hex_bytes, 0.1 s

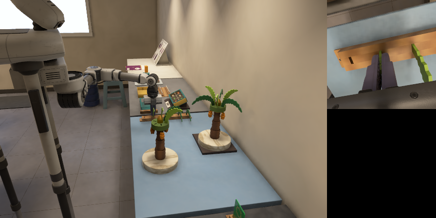R -64 628 1311, 1 100 0, 99 -1 16, 3. Base. Camera 674, 0 41 91, 100 0 0

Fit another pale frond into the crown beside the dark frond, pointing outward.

8008007BA800800800FFA800800800
